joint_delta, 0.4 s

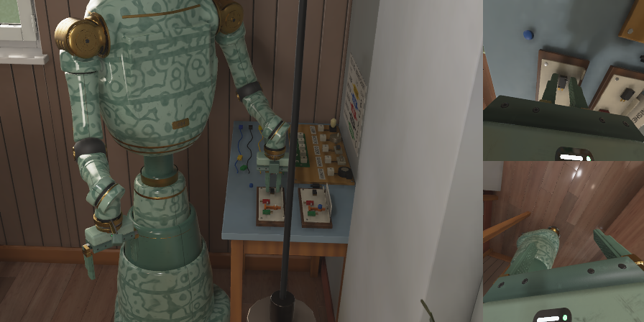R joints 9 4 17 94 138 126 119, 372 -360 62, 0 0 -100, 0 -100 0, 110. L joints -5 25 -19 108 57 -111 20, 292 253 34, 0 0 -100, 66 76 0, 22. Torso joints 464. Base. Camera 1459 -831 972, -69 56 -47, 62 78 2

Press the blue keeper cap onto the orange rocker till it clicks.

R499501499502500502499500 L476498523575541419552500 B500500500
